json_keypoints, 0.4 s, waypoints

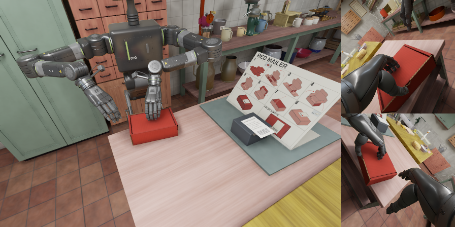R 447 -221 953, 7 5 -100, 80 60 9, 96, tips 15 -12 123, 21 106 124, 4 106 125, -12 107 122, -28 101 104. L 445 -37 897, 14 -6 -99, -91 39 -16, 63, tips 18 -3 124, 21 -83 125, 4 -79 124, -13 -78 122, -27 -80 109. Base. Camera 1115 -134 1430, -75 22 -62, 31 95 -4
{"right": {"points": [438.2, -227.1, 1073.0, 400.3, -255.3, 948.4, 492.9, -186.2, 958.6], "thumb": [15.2, -12.2, 122.9], "index": [20.9, 105.5, 124.3], "middle": [4.0, 106.2, 125.2], "ring": [-12.3, 106.9, 122.0], "little": [-27.6, 100.9, 104.1]}, "left": {"points": [428.5, -29.3, 1015.2, 407.7, -20.8, 890.2, 483.1, -53.3, 903.1], "thumb": [17.6, -2.9, 124.2], "index": [20.8, -83.2, 125.1], "middle": [3.5, -78.8, 123.9], "ring": [-12.6, -77.9, 121.7], "little": [-27.1, -80.0, 108.8]}, "base": [0.0, 0.0, 0.000]}

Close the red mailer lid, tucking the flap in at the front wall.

{"right": {"points": [440.5, -227.5, 1072.0, 402.3, -255.7, 947.5, 494.9, -186.6, 957.5], "thumb": [15.2, -11.6, 123.3], "index": [21.6, 106.3, 123.8], "middle": [4.1, 106.3, 125.2], "ring": [-12.2, 106.9, 122.0], "little": [-28.3, 104.2, 102.0]}, "left": {"points": [405.2, -23.2, 1007.8, 406.6, -23.8, 883.0, 466.7, -50.3, 902.6], "thumb": [15.5, -16.9, 124.2], "index": [20.9, -76.9, 125.1], "middle": [4.4, -77.4, 124.8], "ring": [-12.6, -75.6, 121.7], "little": [-27.1, -78.0, 108.9]}, "base": [0.1, 0.0, 0.000]}
